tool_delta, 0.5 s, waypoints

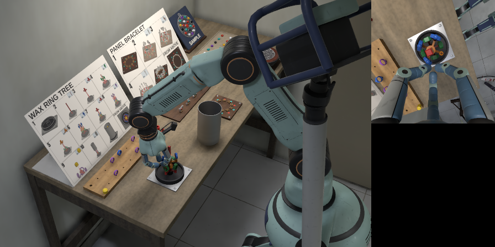R -80 1089 1066, 18 97 14, 12 12 -99, 9, tips 0 -13 146, 11 6 146, -10 6 146. Base. Camera 1186, 1 65 76, 100 -1 0

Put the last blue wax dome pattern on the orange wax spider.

R492488499489495533498t500501501i499500500m501500500 B500500500
